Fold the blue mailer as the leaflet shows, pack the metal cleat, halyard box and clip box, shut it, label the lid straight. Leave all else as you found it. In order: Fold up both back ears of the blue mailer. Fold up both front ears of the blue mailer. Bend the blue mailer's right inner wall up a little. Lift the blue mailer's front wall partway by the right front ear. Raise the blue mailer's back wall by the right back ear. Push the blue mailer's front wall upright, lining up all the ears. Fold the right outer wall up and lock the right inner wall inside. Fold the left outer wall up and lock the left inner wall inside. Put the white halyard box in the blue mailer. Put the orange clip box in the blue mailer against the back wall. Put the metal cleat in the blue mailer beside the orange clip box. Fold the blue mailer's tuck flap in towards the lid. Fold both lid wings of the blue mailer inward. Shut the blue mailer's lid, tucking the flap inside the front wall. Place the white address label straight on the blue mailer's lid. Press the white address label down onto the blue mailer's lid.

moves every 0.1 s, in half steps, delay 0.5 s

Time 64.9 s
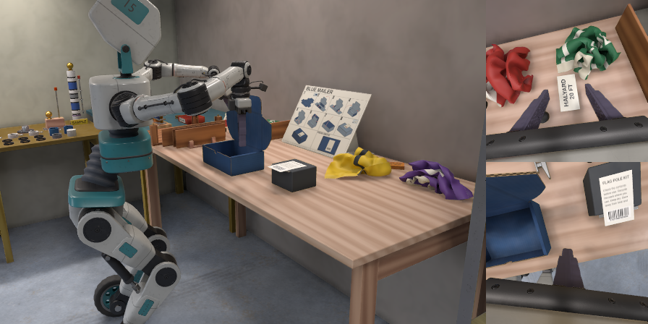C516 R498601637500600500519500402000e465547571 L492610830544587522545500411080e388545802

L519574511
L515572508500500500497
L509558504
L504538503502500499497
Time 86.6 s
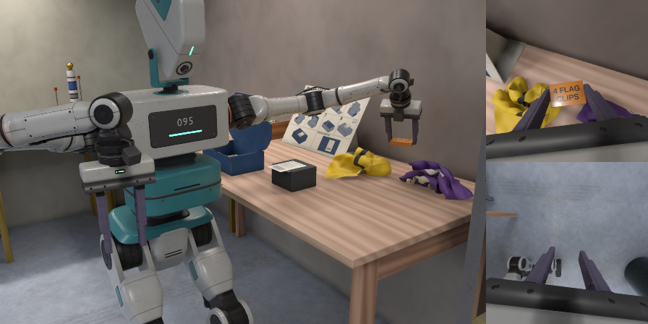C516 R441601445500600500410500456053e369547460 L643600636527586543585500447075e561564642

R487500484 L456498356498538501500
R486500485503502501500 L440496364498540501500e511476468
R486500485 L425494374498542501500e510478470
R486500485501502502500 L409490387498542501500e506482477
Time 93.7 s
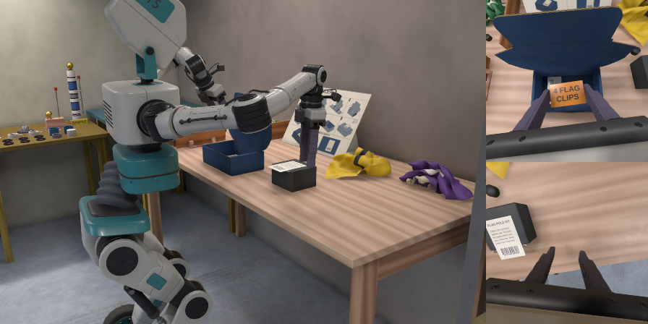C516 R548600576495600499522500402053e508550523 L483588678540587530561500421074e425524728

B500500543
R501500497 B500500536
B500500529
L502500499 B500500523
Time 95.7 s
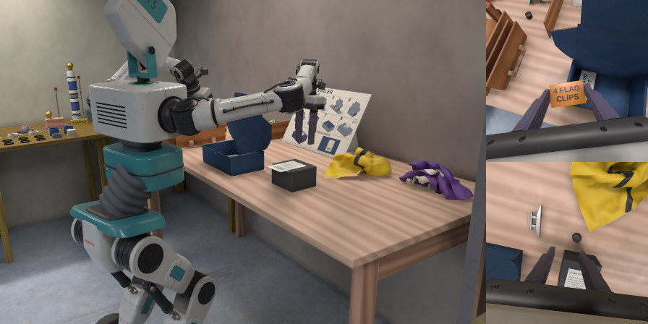C516 R556602649495600497559500420053e534549582 L467594697530587539579501438074e395527724

R486508521 L529606486500510496500
L509596495
L500564500
L497532499498500501510
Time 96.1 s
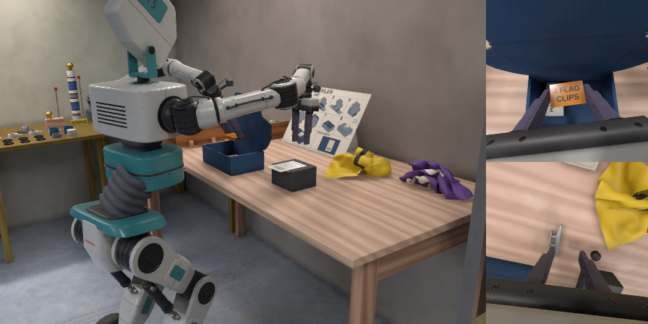C516 R553608670496600496559500420053e532550602 L493605685539587530559501420074e414535717

L498510501498500501507
hold
hold
L500502500
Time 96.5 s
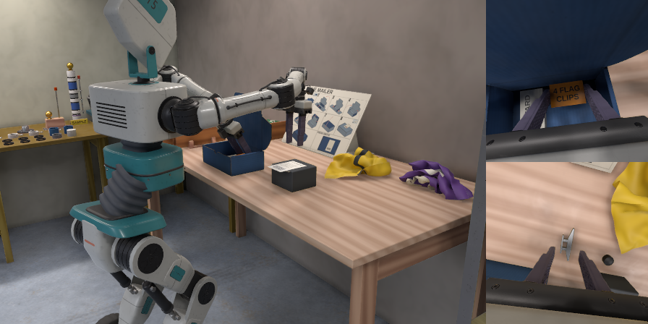C516 R549610676496600497559500420053e530551607 L501626681543586527552500415074e422547714

hold
hold
hold
hold
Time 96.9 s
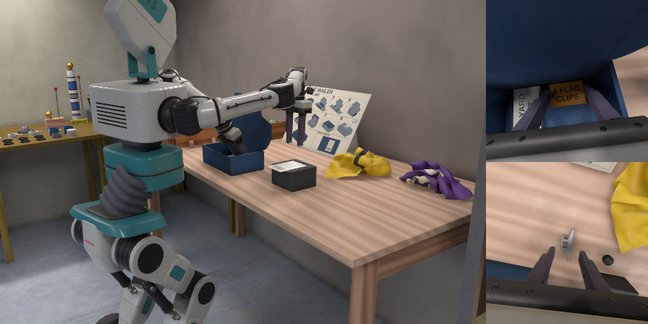C516 R549610676496600497559500420053e530551607 L501630681543587526552500415084e422549715

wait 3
L499498498
hold
L500500500
hold
R500504500500500500493 L500496500
R498518501 L494472496
R497536499 L488442495
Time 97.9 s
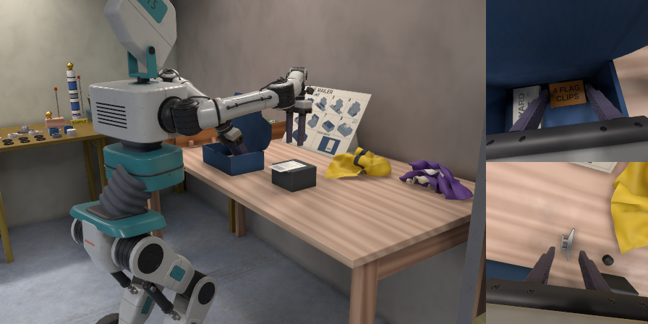C516 R549610676496600497559500420053e530551607 L501631681543587526552500415081e422549715

R494560496 L481408494500498500500
R492580497 L471390497495490503463
R495576498 L451416523480468505500
R497558499 L430456553464446509500
R498538501 L423484570456434511500
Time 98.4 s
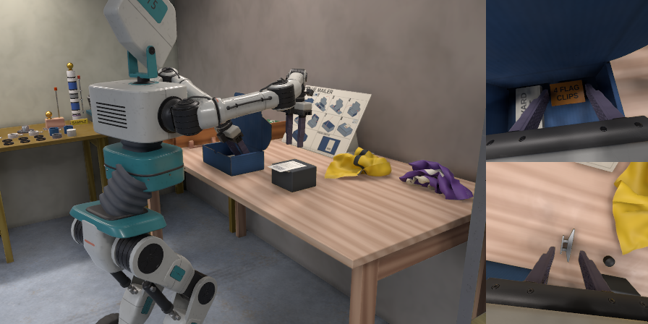C516 R549612676496600497559500420053e530552607 L500628681543587526552499415081e421548715

R498524501500500500460 L423494570454430512500
R500510500500500500460 L425496569454430512500
R500502500500500500460 L425496569457430513500
R500488500 L427494568457430513500
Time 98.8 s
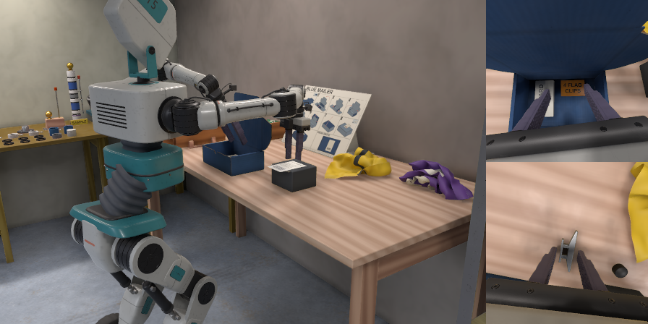C516 R548628676496600497559500420046e532558605 L492607683537590523566493425064e414537717

R500472500500500500460e499480498 L429492567456432511500e407518529
R500438500 L429490567456432511500
R500412500 L431490564457434513500
R501416502 L447494551464446509500
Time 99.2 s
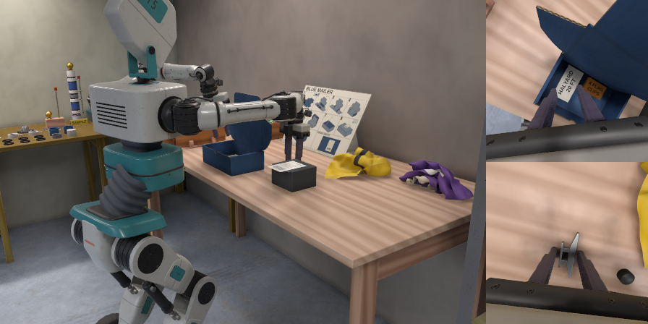C516 R548633676496600497559500420046e532561605 L475605699521598505594481473044e397541729

R501440502 L465496538476462505500
R502470499 L481498521488480504500
R502490499
L500500500
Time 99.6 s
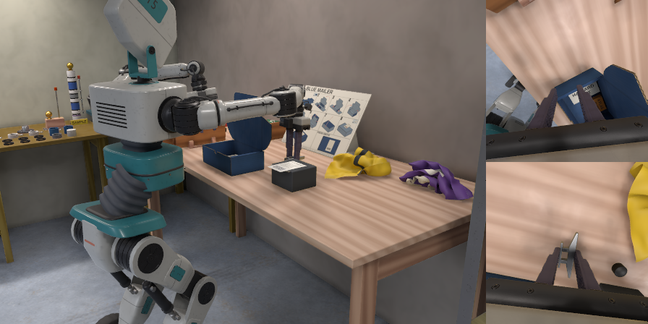C516 R548626676496600497559500420032e532557605 L461603712516597485597488523044e377546736

hold
R501498497
R512494480
R525486456
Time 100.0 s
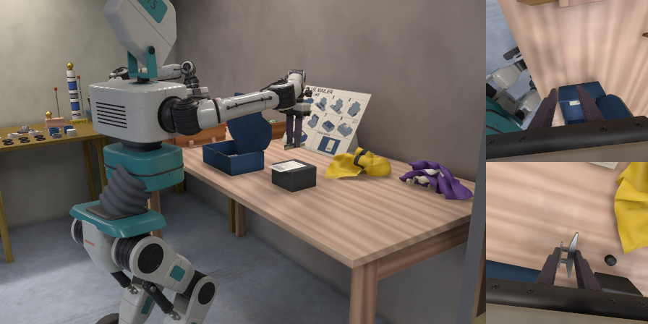C516 R548613676496600497559500420032e531552606 L452602720519594470585500552044e366550737

R542474427
R550468403501504502500
R532468390501514502500
R501472387498526501500
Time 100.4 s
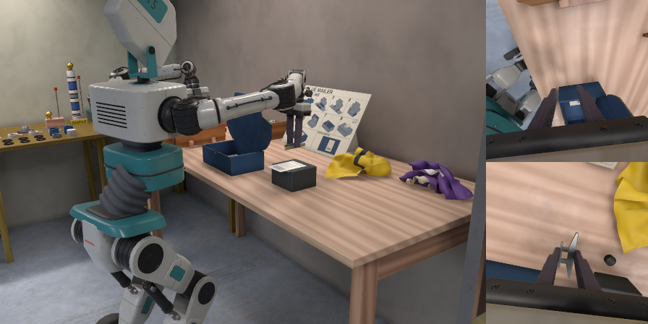C516 R548612676496600497559500420032e531552606 L452602720518594471585500553044e366550737

R458478398497540499500
R422486412498550501500e489504389
R398492426499556503500e484504407
R389498440499560503500e483506426
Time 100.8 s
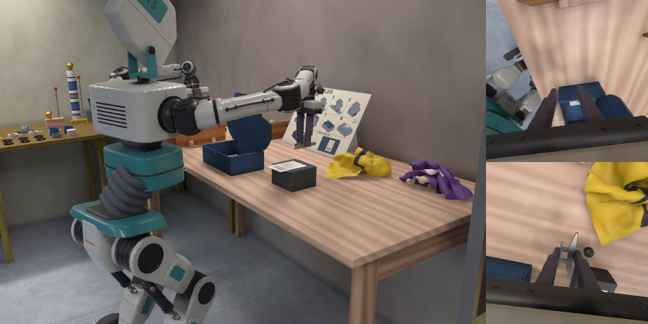C516 R557607658495600498557501418032e534550593 L452602720518594471585500552044e366550737

R385500459499562503500
R384502478499564503500
R387504508497564504500
R393504536499564503500
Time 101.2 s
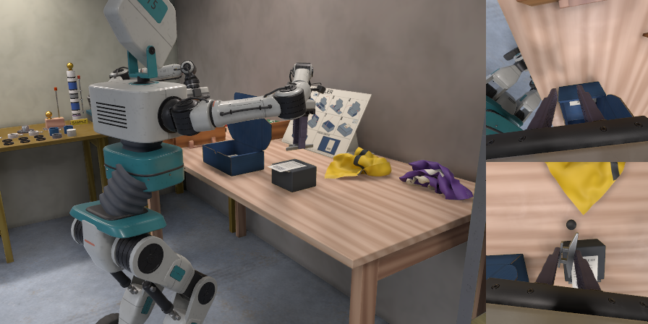C516 R546603636496600499529500404032e534551568 L452602720518594471585500552044e366550737

R405506568499560503500e516468577
R414506591501556502500e515460605
R425506605501552502500e508462622
R433508612501548502500e498470629
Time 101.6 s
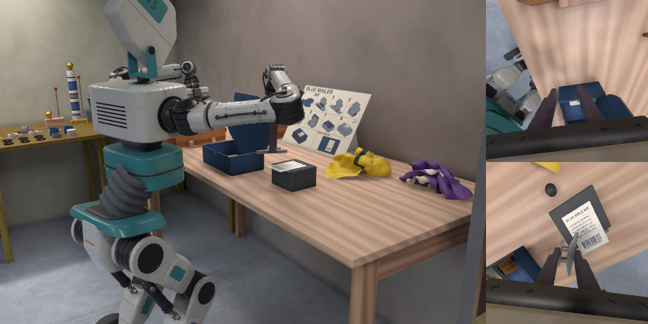C516 R522603629496600501482501402032e530552555 L452602720518594471585500552044e366550737

R435510616501546502500e485474631
R440518611503544501500e476480622
R455554583503534501500
R470592551503520501500
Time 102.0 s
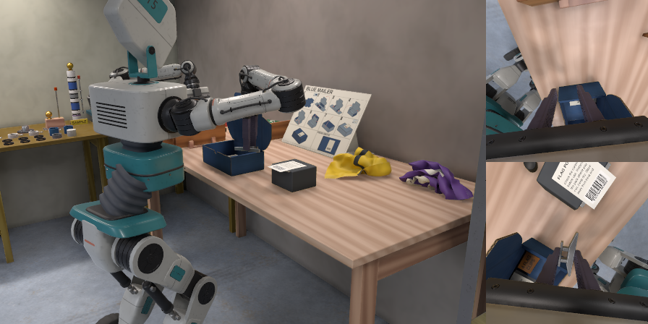C516 R504604641496600502446500416032e533546570 L452602720518594471585500552044e366550737

R485606523503510501500
R494596510
R496564502
R498534501500500500510
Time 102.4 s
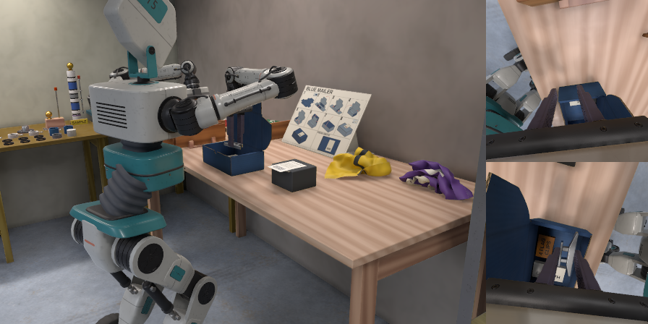C516 R490608667497600503419500442032e530540598 L452602720518594471585500552044e366550737

R500512500500500500507
hold
hold
hold
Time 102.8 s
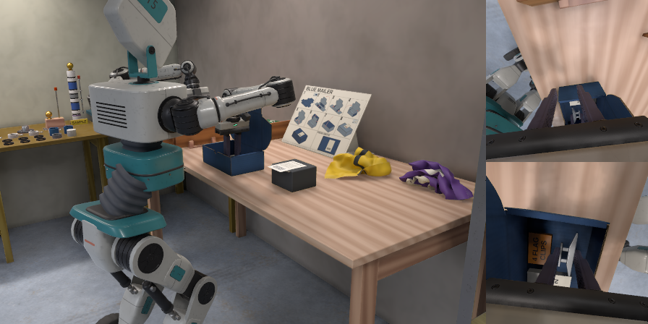C516 R487629672497600504415500448032e530549607 L452602720518594471585500552044e366550737

hold
hold
hold
hold
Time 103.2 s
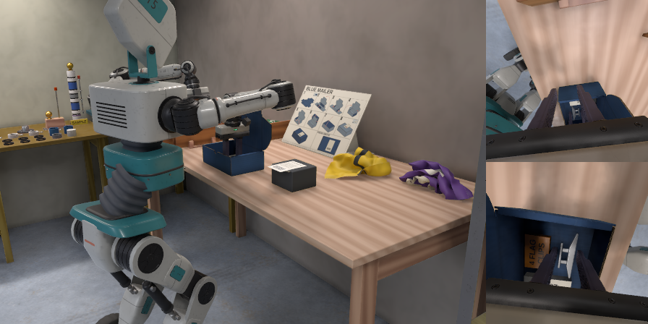C516 R487632672497600505415500448042e530551607 L452602720518594471585500552044e366550737

R500470500 L508504485
R500434500e495460491 L518508469
R500396500500498500500 L531514446
R501372502500492500461 L542518432
R500368500499470498500 L544526431
R498374501498448496500 L540532442e545500495
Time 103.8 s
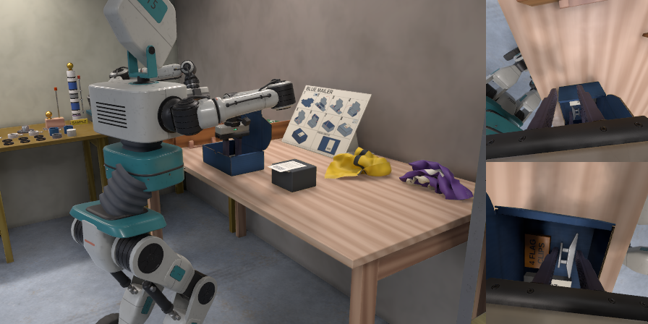C516 R487631672497600504415500448039e530551607 L453602720518594471585500553044e366550737

R496380502497436495500 L528538468
R499386503497432495500 L517540494
R502392504498432496500 L509532504
R505398506498432496500e471452513 L506520504
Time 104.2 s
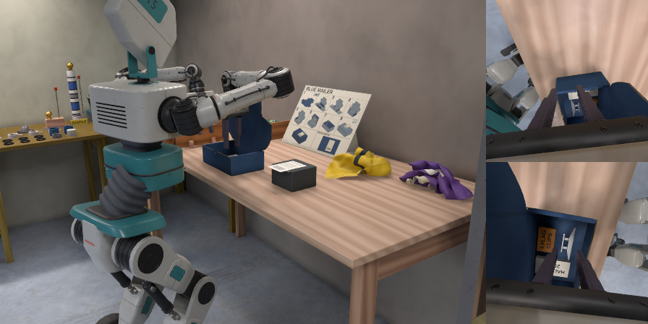C516 R487607672497600505418500443039e529541605 L460606708518594471585500552044e372550737

R515410512498432496500e462438506 L504518503
R524422521498432496500e459438503
R537438528500432496500e460448505
R547454535499432494500e461458511
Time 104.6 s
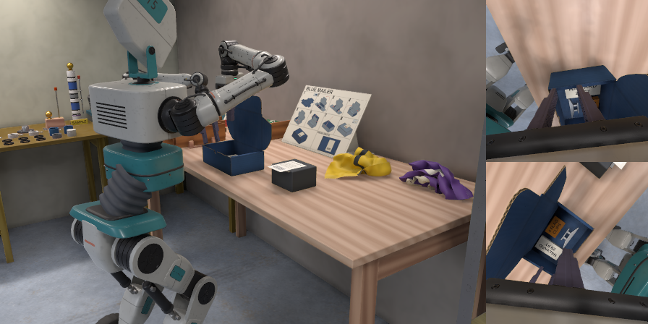C516 R487584672499600503448502415000e524532606 L465613702518594471585500552044e380552737

R558468544499432494500e466474522
R564482551500436496500e471488531
R557508550499458498500e481504534
R543530545499482498500
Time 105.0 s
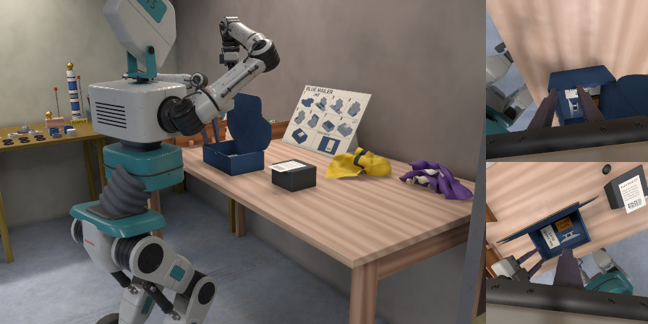C516 R490561675500600502503502400000e517520608 L466614702518594470585500552044e380552737

R524538530501494497500
R507534510
R490524494
R475514486
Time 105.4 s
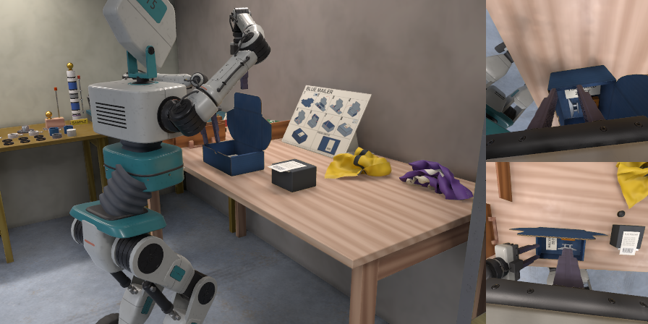C516 R501555683502600502545500411000e510514613 L466614702518594470585500552044e380552737

R464518478501500497500
R458526474502500495500
R452544472504500494500
R452564471502500495500e512498471
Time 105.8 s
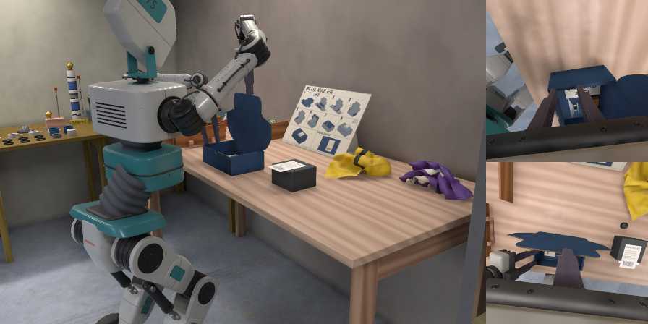C516 R506562689503600502553500415000e510517617 L466614702518594470585500552044e380552737

R461584477
R475586486497500504500
R491574496
R504554504
